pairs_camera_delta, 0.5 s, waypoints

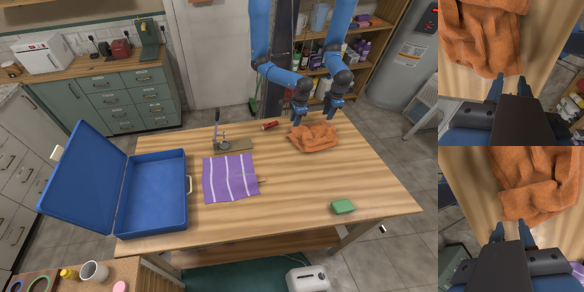R 406 -131 1079, 8 65 76, 14 75 -65, 33. L 590 -169 1092, 8 64 76, -13 -75 65, 33. Base. Camera 837, -8 -65 -75

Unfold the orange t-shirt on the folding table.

R: position x=+8 y=+24 z=+39 rotation rx=-0.4 ry=+0.2 rz=+0.1 | L: position x=+0 y=+21 z=+44 rotation rx=-0.5 ry=-0.1 rz=+0.2 | base forward=+0 left=+0 turn_left=+0.0
